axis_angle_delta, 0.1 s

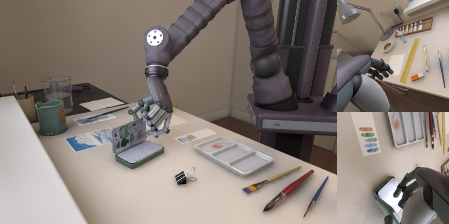R 505 -599 57, 25 -57 -79, 45 79 -43, 22, tips 15 15 122, 15 69 123, 6 35 80, -9 32 70, -23 32 62. L 564 -29 205, 0 0 -100, -100 0 0, 114, tips 15 24 137, 21 -109 141, 4 -109 141, -13 -110 136, -28 -111 118. Camera 1138 -419 338, -93 -15 -33, -16 99 0

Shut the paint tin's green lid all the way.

right position: 1.2 2.0 0.1; rotation: 0.87 -0.49 0.03 14.1; thumb: 0.0 0.0 0.0; index: 0.0 0.0 0.0; middle: 0.0 0.0 0.0; ring: 0.0 0.0 0.0; little: 0.0 0.0 0.0
left position: 0.0 0.0 0.0; rotation: -0.54 -0.84 0.08 0.1
